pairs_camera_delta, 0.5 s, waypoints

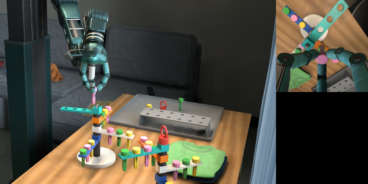R -156 -16 1395, -5 95 32, 4 -32 95, 18, tips 0 -17 152, 16 9 152, -15 9 152. Base. Camera 702, 5 -95 -32

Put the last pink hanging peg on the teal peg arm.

position x=-32 y=+5 z=-21 rotation rx=-0.4 ry=+1.5 rz=+0.1 grip=-15 thumb thumb_x=+0 thumb_y=+7 thumb_z=-3 index index_x=-9 index_y=-5 index_z=-5 middle middle_x=+10 middle_y=-6 middle_z=-5 | base forward=+0 left=+0 turn_left=+0.0
